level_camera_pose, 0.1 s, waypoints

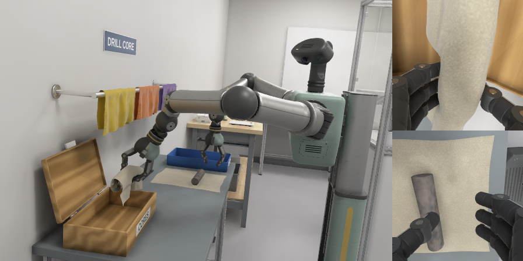R 113 438 1650, 0 100 0, 98 0 -21, 44, tips 0 -32 145, 23 30 147, 0 30 147, -23 30 146. L -209 381 1197, -51 86 6, -85 -51 10, 35, tips 0 29 145, 23 -22 147, 0 -25 148, -23 -27 148. Base. Camera 534, 1 17 98, 100 -7 0
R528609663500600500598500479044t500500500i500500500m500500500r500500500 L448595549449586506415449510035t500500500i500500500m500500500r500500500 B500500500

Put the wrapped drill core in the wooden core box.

R528609663500600500598501479044 L442596532450587504414450507020t500464484i500519493m500522492r500524492 B499501500
